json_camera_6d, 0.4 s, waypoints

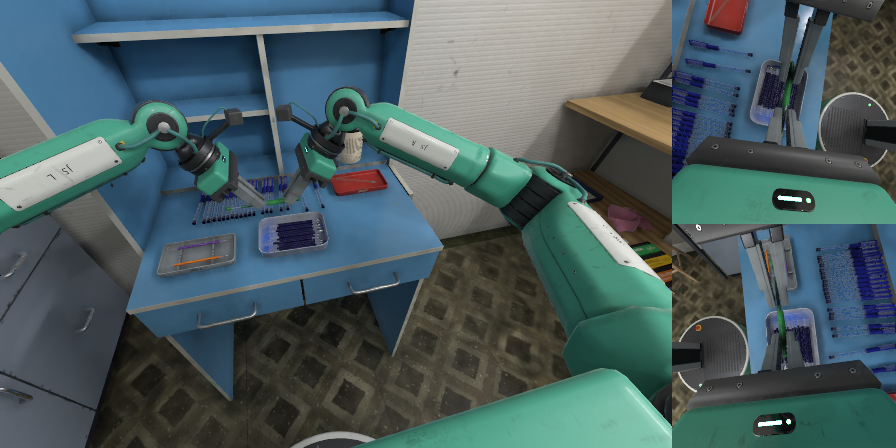R -96 -59 581, -56 68 47, -25 -68 69, 9. L -161 -48 568, 54 50 68, 26 67 -70, 8. Base. Camera 498, 0 -71 -70
{"right": {"position": [-0.096, -0.059, 0.581], "rotation": [-0.789, -0.270, -0.552, -0.252, -0.678, 0.691], "gripper": 0.009}, "left": {"position": [-0.161, -0.048, 0.568], "rotation": [0.805, -0.547, -0.231, 0.257, 0.671, -0.695], "gripper": 0.008}, "base": [0.000, 0.000, 0.000]}

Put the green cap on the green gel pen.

{"right": {"position": [-0.091, -0.059, 0.581], "rotation": [-0.784, -0.277, -0.556, -0.251, -0.677, 0.691], "gripper": 0.000}, "left": {"position": [-0.158, -0.048, 0.569], "rotation": [0.801, -0.550, -0.236, 0.256, 0.672, -0.695], "gripper": 0.000}, "base": [0.000, 0.000, 0.000]}
